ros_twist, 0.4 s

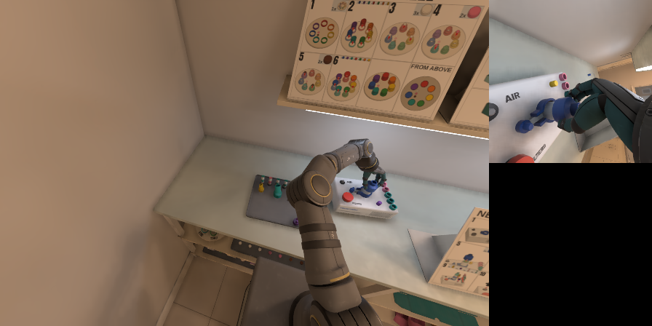R 561 -186 125, -29 -18 -94, 46 -89 3, 35, tips 9 17 104, 21 64 105, 5 64 105. Base. Head 17 49. Camera 15 181 734, 63 19 -75, 29 -96 0

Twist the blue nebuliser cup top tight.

twist: {linear: {x: 0.001, y: -0.001, z: 0.002}, angular: {x: -0.01, y: -0.01, z: -0.09}}
gripper: {position: 0.020}
thumb: {thumb_x: 0.007, thumb_y: 0.003, thumb_z: 0.000}
index: {index_x: 0.000, index_y: 0.000, index_z: 0.000}
middle: {middle_x: 0.000, middle_y: 0.000, middle_z: 0.000}
cmd_vel: {linear: {x: 0.000, y: 0.000}, angular: {z: 0.000}}
head: {pan: 0.00, tilt: 0.00}
